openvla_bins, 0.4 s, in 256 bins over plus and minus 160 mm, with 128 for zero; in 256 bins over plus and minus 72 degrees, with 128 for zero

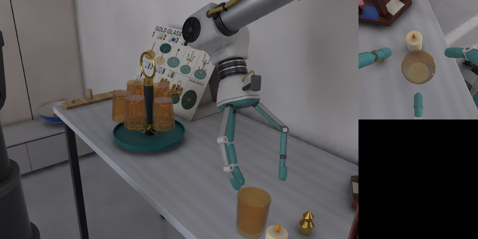R 142 115 640, 16 98 -14, -95 19 23, 93, tips 0 -53 200, 46 27 200, -46 27 199. Base. Camera 482, 1 -91 -41

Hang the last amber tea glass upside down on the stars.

129 154 135 128 127 128 137 128 128 128 128 128 128 128 128 128 128 128 128
